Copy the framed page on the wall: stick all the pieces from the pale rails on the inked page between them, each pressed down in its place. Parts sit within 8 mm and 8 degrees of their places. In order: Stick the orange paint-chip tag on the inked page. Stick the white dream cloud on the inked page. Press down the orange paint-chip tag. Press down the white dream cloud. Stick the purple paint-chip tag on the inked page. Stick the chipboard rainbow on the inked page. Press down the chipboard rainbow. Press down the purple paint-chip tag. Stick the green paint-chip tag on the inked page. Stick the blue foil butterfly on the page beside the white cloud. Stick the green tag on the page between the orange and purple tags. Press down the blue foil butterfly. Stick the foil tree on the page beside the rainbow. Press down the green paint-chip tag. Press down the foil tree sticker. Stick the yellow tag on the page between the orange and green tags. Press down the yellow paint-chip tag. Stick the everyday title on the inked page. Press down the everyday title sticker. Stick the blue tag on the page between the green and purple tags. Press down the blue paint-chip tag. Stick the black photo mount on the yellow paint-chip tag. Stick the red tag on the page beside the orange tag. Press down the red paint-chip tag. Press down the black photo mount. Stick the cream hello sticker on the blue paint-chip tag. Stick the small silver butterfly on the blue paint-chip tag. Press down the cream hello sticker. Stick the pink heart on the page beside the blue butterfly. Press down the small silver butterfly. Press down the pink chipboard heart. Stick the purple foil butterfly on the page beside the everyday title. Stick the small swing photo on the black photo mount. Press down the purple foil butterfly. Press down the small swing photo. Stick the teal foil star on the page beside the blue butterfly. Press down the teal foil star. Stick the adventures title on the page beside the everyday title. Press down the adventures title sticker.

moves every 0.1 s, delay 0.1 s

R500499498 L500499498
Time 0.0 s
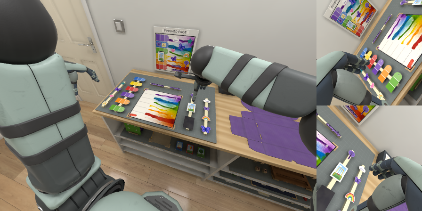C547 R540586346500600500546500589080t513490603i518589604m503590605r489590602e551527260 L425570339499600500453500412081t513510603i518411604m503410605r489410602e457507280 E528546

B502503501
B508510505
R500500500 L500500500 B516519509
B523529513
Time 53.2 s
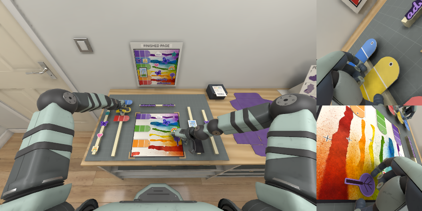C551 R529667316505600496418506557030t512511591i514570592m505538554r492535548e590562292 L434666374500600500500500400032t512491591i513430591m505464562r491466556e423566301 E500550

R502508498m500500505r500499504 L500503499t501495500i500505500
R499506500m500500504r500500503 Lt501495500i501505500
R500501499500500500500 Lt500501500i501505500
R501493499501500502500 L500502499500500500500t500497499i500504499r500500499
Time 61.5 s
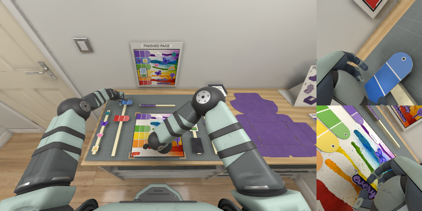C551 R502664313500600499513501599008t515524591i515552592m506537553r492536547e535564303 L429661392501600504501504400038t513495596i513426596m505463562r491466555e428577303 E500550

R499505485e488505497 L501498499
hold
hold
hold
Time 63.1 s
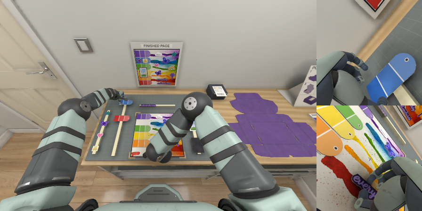C551 R502669308500600500510500599008t515524591i515552592m506537553r492536547e527568301 L429660393501600505501505400038t513495596i513426596m505463562r491466555e428577303 E500550

Rt500499500i500501500
hold
Rt500499500i500502500
Rt500498500
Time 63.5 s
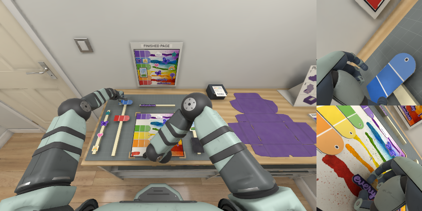C551 R502670309500600500510500599009t514523591i515552591m506537553r492536547e527569301 L429660393501600505501505400038t513495596i513426596m505463562r491466555e428577303 E500550

Rt500496501i499505501
Rt500496500i499505501
Rt500496500i499505501
Ri499504501
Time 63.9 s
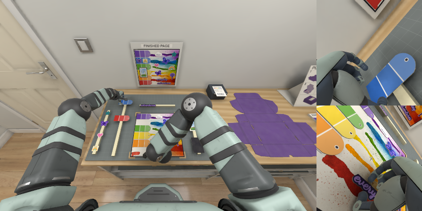C551 R502670309500600500510500599014t514520591i514555591m506537553r492536547e527569301 L429660393501600505501505400038t513495596i513426596m505463562r491466555e428577303 E500550

Rt500500501
Rt500502500
Rt500501500i500501501m500499509r500498508
R501500499t500505499i501496499m500499508r500498507
Rt500508497i501493497m500500503r500500503
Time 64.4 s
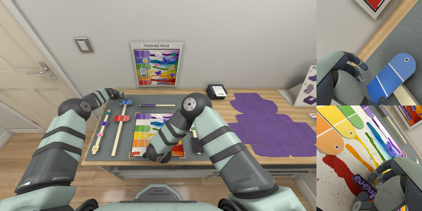C551 R502670308500600500510500599014t514520591i514557591m506536558r492534551e527569301 L429660393501600505501505400038t513495596i513426596m505463562r491466555e428577303 E500550

Rt500501500i500501500m500501503r500500503
Rr500500502
Rt500497501i499504502
L501500498
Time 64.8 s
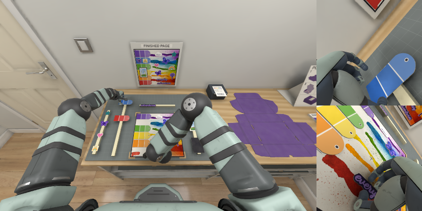C551 R502670308500600500510500599011t514522590i515556591m506537562r492534555e527569301 L429660393501600505501505400038t513495596i513426596m505463562r491466555e428577303 E500550

R502496499497500500500 L502507498
R502492497494500501500i500502501 L503513498500500501500
R504492493492500501500i500501500 L503515499
R505497490492500501500 L501512498
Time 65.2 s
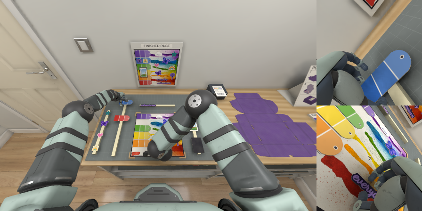C551 R503667307499600492510508599013t514521590i514558592m506537562r492534555e532565302 L430665393500600505501505400038t513495596i513426596m505463562r491466555e430582303 E500550

R504503492i500499500 L500506496
R502507496 L500501495
R501507498 L500499492
L501498491
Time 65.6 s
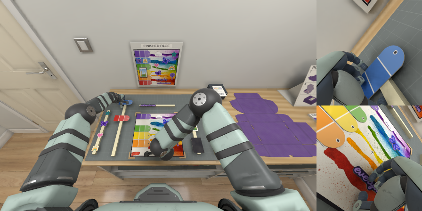C551 R503669305499599489510511599013t514521590i514556591m506537562r492534555e533566303 L430667392500600505501505400038t513495596i513426596m505463562r491466555e429584303 E500550

R500497498502500500500 L501498491
R500491497505498500500t499498500i499504501 L501499492i500502500
R503489498505492500500t499495500i499507500 L501497496i500501500
R508490499502486500500t499491501i499509500 L501496497t500499498i500502498
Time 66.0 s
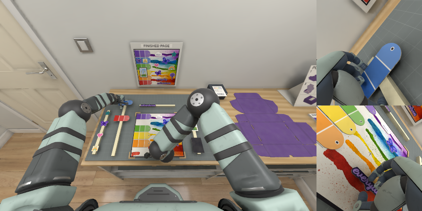C551 R503667305499600493507507600015t514520590i514559592m506537562r492534555e531565302 L430667389500600505501505400038t513495596i513426596m505463562r491466555e427579303 E500550

R514490500501483500500t498490501i499510500 L501490500498500500500t500497500i500504500
R517488501501482501500t499489504i499510504 L503486502495499500500t500499499i500501499
R518487500500483501500t500489507i500508507e553487502 L512492503496493500500t500497496i500503496
R519488500500483501500t500491508i500508508 L519501502499487500500t500499500i500501500
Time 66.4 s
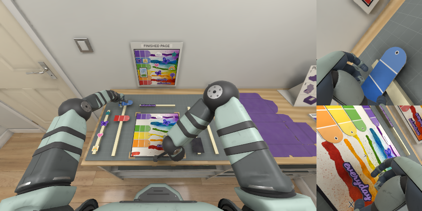C551 R509662306500600495482505598033t512508593i513571594m506537562r492534555e542559303 L430663390500600500503500400035t513493595i513429595m505463562r491466555e428577303 E500550

R521491500500482500500 L514507500500490500500t500494500i501506499m500500498r500500499
R522494499500482500500 L505507499t500500498i500502498m500501500r500500501
R521496500501482501500i500501501 L500505497t500496496i500504497
R520498501501482501500 L499504497t501493497i500505498m500500501
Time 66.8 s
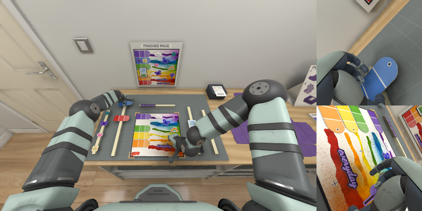C551 R518659306501600495458505591044t512501600i513578601m506537562r492534555e569556301 L435666391500600500514500401030t513491592i513433592m505463562r491466555e434580305 E500550

R521499501501481500500 Lt501491499
R522499501501481500500 Lt501495500i501505500
R521499501501482501500 Lt500497499i500504499r500500499
R521500501501482501500 Lt500493499i501508498m500500497r500500498
